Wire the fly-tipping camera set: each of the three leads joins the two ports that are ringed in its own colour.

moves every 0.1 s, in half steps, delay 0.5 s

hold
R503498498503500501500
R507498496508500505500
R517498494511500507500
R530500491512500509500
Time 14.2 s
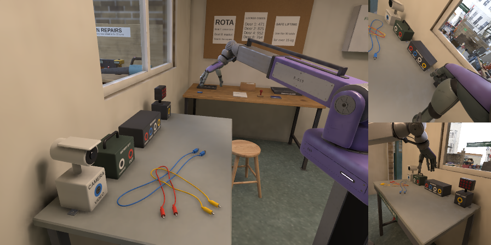C521 R540561555500600500401500486093t515490622i521603619m504605623r487605619l472601598e576515539

R527500490509500506500
R514500496505500504500
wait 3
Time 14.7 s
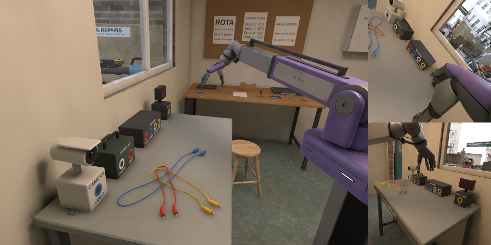C521 R542561554497600505401497486093t515490622i521603619m504605623r487605619l472601598e579515536

B500499500
R501498497 B499495500
B497487500
R500500500 B495477500
B493468500
B491461500
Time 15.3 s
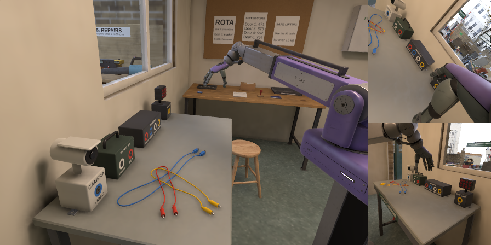C521 R545561554494599509401495486093t515490622i521603619m504605623r487605619l472601598e583516534

B490455500
B489449500
B488444500
B487442500
B487440500
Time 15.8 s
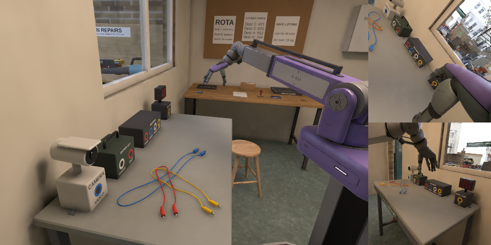C521 R545561563494599509401495486093t515490622i521603619m504605623r487605619l472601598e584516543

B487439500
B488440501
B488443500
B489449500
B490453501
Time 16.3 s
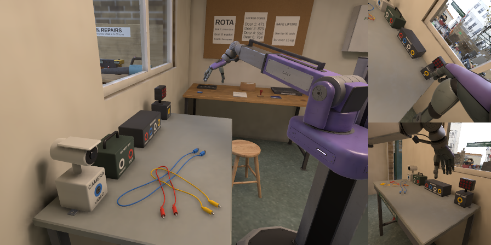C521 R548561592494599509401495486093t515490622i521603619m504605623r487605619l472601598e586516572

B492460500
B493468500
B495475500
B496484500
hold
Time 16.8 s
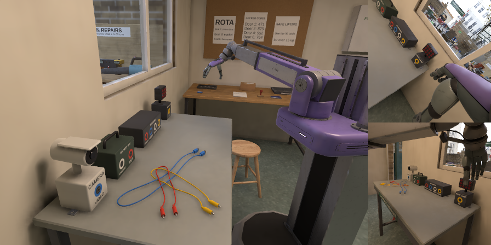C521 R550561623494599509401495486093t515490622i521603619m504605623r487605619l472602598e589516603

hold
hold
hold
hold
hold
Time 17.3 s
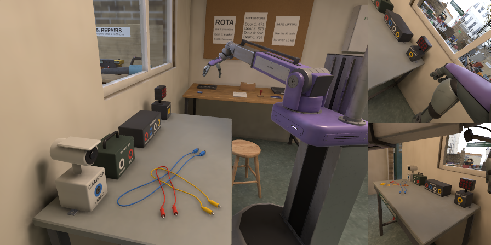C521 R551561640494599508401495486093t515490622i521603619m504605623r487605619l472602598e590516620

hold
Ri499500500m500496501r500499500
Ri497500500m500479500r500485503l500495503
Ri496500500m501449487r500456498l502473507
Ri495500500m502442471r503435474l506447497
Rm502457469r504444459l509441476
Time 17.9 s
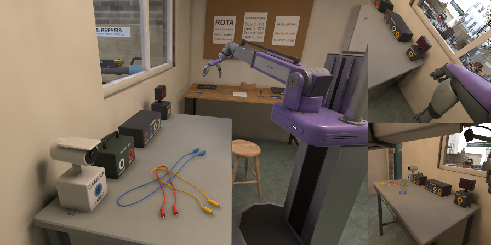C521 R551561640494599509401495486093t515490622i521603619m504605623r487605619l472602598e591516620

Rm501480479r503470466l507459470
Rr502491479l505483476
Rm500496493r500498493l502495491
R502500496t500501500i500499500r500498494l502498493
R497502480500496500500t500505500i500496501r500499497l502498495
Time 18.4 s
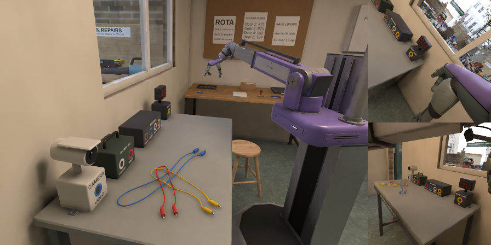C521 R551561640494599509401495486072t515490622i516603619m505550606r488550610l475563604e591516620

R490504457503492501500t500508500i500493502
R483510431505488501500t500511500i500491503
R481514411508486502500t500511500
R474522392513482502500t500511500i500494501
R470526382517478501500t500511500i500494501
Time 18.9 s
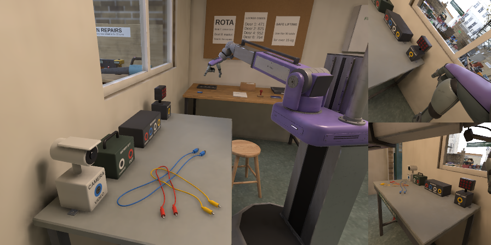C521 R551561639494599509401495486064t515491622i515603619m506537588r491532579l481533573e591516620

R470530378518474498500t500509500i500492501
R470530378517472497500t500507500i500492501
R468530379513470494500t500505500i500491501
R468532379511466491500t500504500i500490501
R471532380508462486500t500504500i500489500
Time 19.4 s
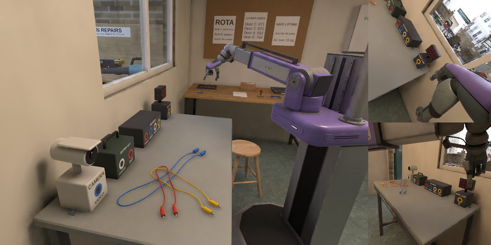C521 R545565619492598516404496473043t515506622i515592622m506537587r491531578l482532571e587519603

R471532380506458482500t500505500i499490500
R471530380503454477500t500506500i499494500
R472530381500450477500t500506500i500494500
R471530380497448476500t500506500i500495500
R471530380496446474500t500503500
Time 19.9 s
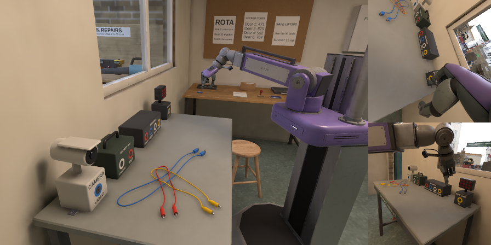C521 R537573588491596527414506449026t515516622i516579623m506536587r491531578l482532571e580525575

R471530380495442473500t500504500i500498500
R471530380493440474500t500501500i500498500
R473530378494440475500t500507498i501492499m500499498r500500498l501500499
R473532378495440477500t500502500i500499500m500500499r500500499l501500500
R474530380495440477500t500502500i500502500
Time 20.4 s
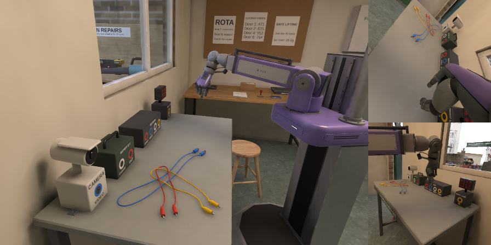C521 R529581557499596527446522419013t515524622i515568623m506536587r491531578l482532571e564528554

R474532380495442480500m500500501
R473532378496442482500
R474532380498444485500
R473532378500444488500
R473532378501446490500
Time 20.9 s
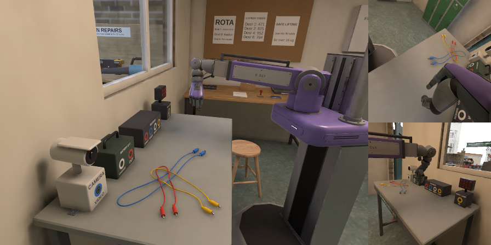C521 R522589526507596526499526404006t515529622i516563622m506536586r491531578l482532570e542533533

R473532378502450492500
R473532378503454493500
R477528394502466496500
R481522411502476499500
R485516434500488500500
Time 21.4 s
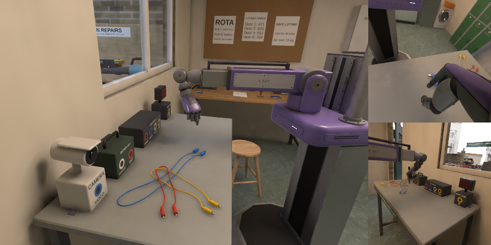C521 R515597496506595530550523416008t515528622i515566623m506536587r491531578l482532570e523542503

R489510455
R495504477
hold
hold
R501500502
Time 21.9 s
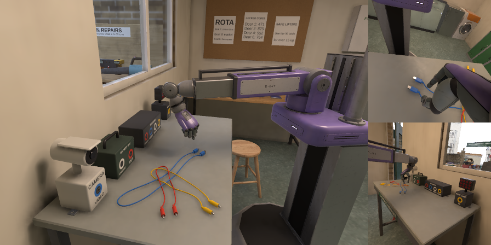C521 R509604469500594534574523437008t515528622i515566623m506536587r491531578l482532570e512549472

hold
R504504507
R513516518500498496500
R520530530500498488500
R526548538498496478500
R527558540497496476500
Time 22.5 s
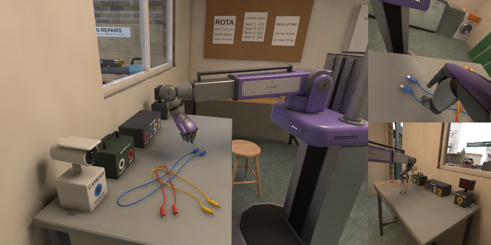C521 R508605464500594534575522437008t515528622i515566623m506536587r491531578l482532570e510550466

R524562535498498482500
R517556525499500491500
R511548514
R507534507
R502524503
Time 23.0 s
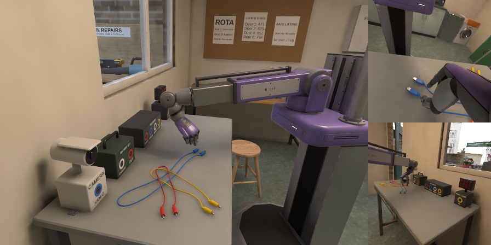C521 R512612471509594533578514439008t515528622i515566623m506536587r491531578l482532570e510557471

R503514501
hold
hold
hold
Rt500504500i500497500
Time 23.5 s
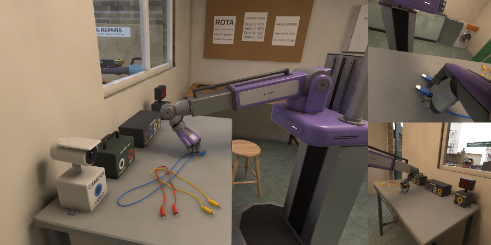C521 R515625475515593532579509439008t515528622i515566623m506536587r491531578l482532570e509570475

Rt500506500i500495499
hold
Rt500505500
R499504503t500504500i500499500
Rt500504500i500501500
Rt500499500
Rt500503499m500500499
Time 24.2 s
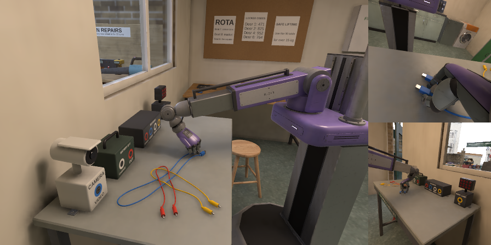C521 R515625475515594532579508439002t515532622i516564622m506536587r491531578l482532570e509571475

Rt500507497i500495499m501499496r500499496l501500497
Rt501509497i501494499m501498496l502499496
R501502502t501510497i501492498m500498496r500499496
R501496502m500498496r500499496l502500496
R501484502m500498496r500499496l502499496
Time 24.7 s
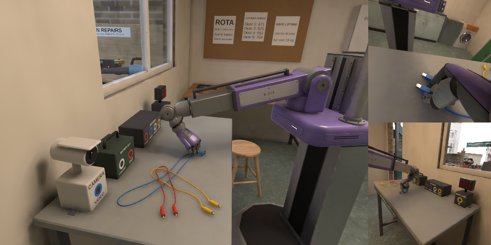C521 R515625475515594532579508439000t515536622i516563622m506536587r491531578l482532570e509571475

R500472500500500504500t500506498m500499496r500499496
R499462494499500510500t500503499i501495499m500499496r500499496l501500497
R493456485498500515500i501496499m500499496r500499496
R490458480498500515500m500500497r500500497l500501500
R488468477499500510500m500500499
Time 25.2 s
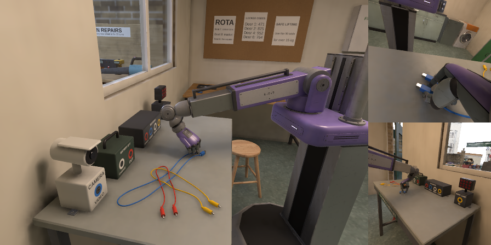C521 R515625475515594532579508439000t516538622i516563622m506534582r492530573l483531565e509571475

R490482480
R494492490
Ri500496500m500500501r500501500l500500502
hold
hold
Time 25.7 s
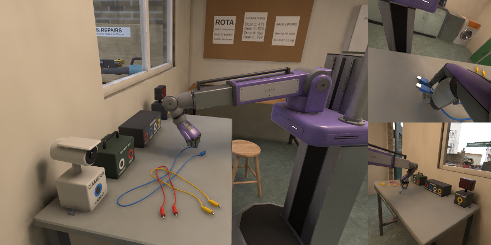C521 R513615472506595531578515439000t515538622i516563622m507533577r492529569l483531561e512561474

hold
hold
hold
R504498502
hold
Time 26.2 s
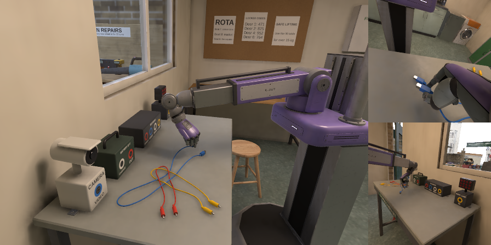C521 R512614470505595531578516439000t515538622i516563622m507533577r492530570l483531562e511559472

R503500501
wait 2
R500494493500508504500
R498490482502518508500t501508497i501492498
R498486473504528514500t501514495i502486497m500500498r500499497l501500499
R496486467504536518500t501516494i502484496m500500496r500499496l501500497
R495488461502540522500t502517493i503483495m500499496
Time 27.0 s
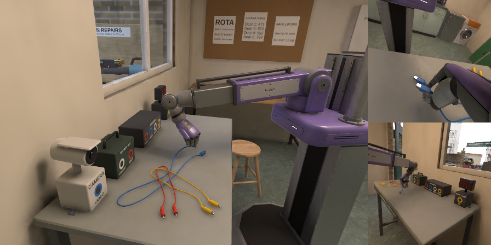C521 R512614470505595531578516439000t515537622i516563622m507533578r492530570l483531563e511559472

R491488459502544522500t502516494i503485496m500499496r500499496l501500497
R491490459502548522500t502519491i503482494m500500496r500500496
R489492460502550522500t503523490i503478493l501500498
R489494460503550520500t504525487i504475491r499500497
R487494459503550517500t504528485i505471488
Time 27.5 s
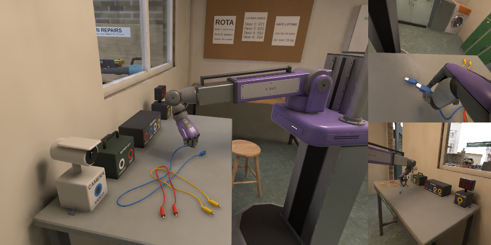C521 R511611464502594533561525425000t515538622i516561622m507533575r492529568l483531560e515555470

R485494460502550515500t504531483i506468486
R485494460502552511500t505532482i507466485
R486496462501552506500
R483496461502554503500t505532481
R482496462501554502500
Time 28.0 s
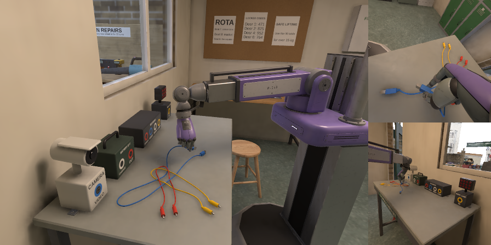C521 R508609453500593536519535408000t515539622i516562622m507533571r492529564l483530557e524550466

R480496463502552499500
R482498462501552495500
R481498465502552492500
R481498465501552490500
R479498466500552488500
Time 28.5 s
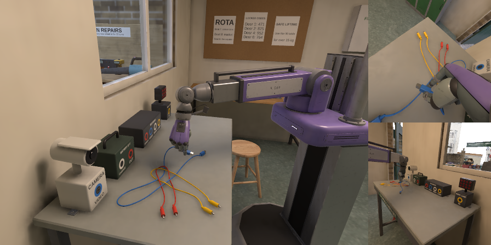C521 R504608443511593536473538411000t515539621i516562622m507533571r492529564l483530557e527549458

R480498468498552485500
R480498470500550484500
R478498469498548482500
R478500469497548480500
R480500470496548479500
